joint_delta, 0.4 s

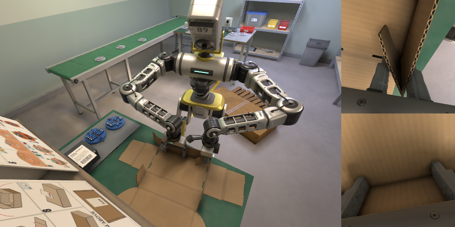R joints 78 21 -94 94 78 -83 76, 427 -44 15, 1 0 -100, -3 -100 0, 95. L joints 88 34 -100 102 86 -80 -23, 429 119 45, 0 1 -100, -100 3 0, 22. Torso joints 407. Base. Camera 906 131 730, -70 -27 -66, -34 94 -3

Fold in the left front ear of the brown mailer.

R490494491491492509497501 L497482503518489502538490 T499 B500500500
